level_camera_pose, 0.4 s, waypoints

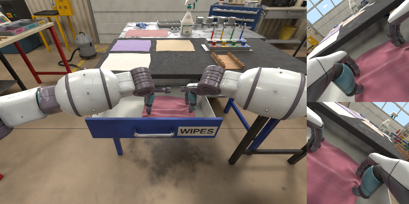R 189 490 554, -1 100 0, 1 0 100, 38, tips 21 29 153, 30 87 154, 6 87 155. L -22 490 546, 0 100 0, 0 0 -100, 39, tips 21 -28 154, 29 -87 155, 5 -88 155. Base. Head 0 40. Camera 1234, 0 64 77, 100 0 0
R547622389499600500501500600038t500500500i500500500m500500500 L494623387500600500500500400039t500500500i500500500m500500500 B500500500 E500500

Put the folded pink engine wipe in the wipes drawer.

R547624388499600501501499600038i501500501 L494624387501600500499500400039m500500499 E499500
